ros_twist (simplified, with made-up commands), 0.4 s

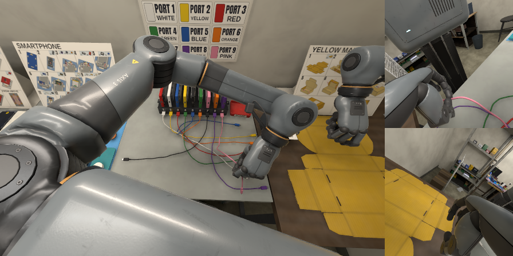R 483 -347 166, 3 -8 -100, -98 -21 -1, 13, tips 17 26 108, 26 67 109, 6 44 75, -13 40 67. L 293 -72 127, 2 21 -98, 100 -7 0, 0, tips 18 -38 107, 24 -49 108, 6 -45 63, -14 -43 56. Base. Head 18 58. Camera 116 21 577, 51 17 -84, 31 -95 0

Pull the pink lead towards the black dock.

right_twist: {linear: {x: 0.000, y: 0.000, z: 0.000}, angular: {x: 0.00, y: 0.00, z: 0.00}}
right_gripper: {position: 0.013}
right_thumb: {thumb_x: 0.000, thumb_y: 0.000, thumb_z: 0.000}
right_index: {index_x: 0.000, index_y: 0.000, index_z: 0.000}
right_middle: {middle_x: 0.000, middle_y: 0.000, middle_z: 0.000}
right_ring: {ring_x: 0.000, ring_y: 0.000, ring_z: 0.000}
left_twist: {linear: {x: 0.082, y: -0.051, z: 0.012}, angular: {x: 0.00, y: 0.00, z: 0.77}}
left_gripper: {position: 0.000}
left_thumb: {thumb_x: 0.000, thumb_y: 0.000, thumb_z: 0.000}
left_index: {index_x: 0.000, index_y: 0.000, index_z: 0.000}
left_middle: {middle_x: 0.000, middle_y: 0.000, middle_z: 0.000}
left_ring: {ring_x: 0.000, ring_y: 0.000, ring_z: 0.000}
cmd_vel: {linear: {x: 0.000, y: 0.000}, angular: {z: 0.000}}
head: {pan: 0.00, tilt: 0.00}
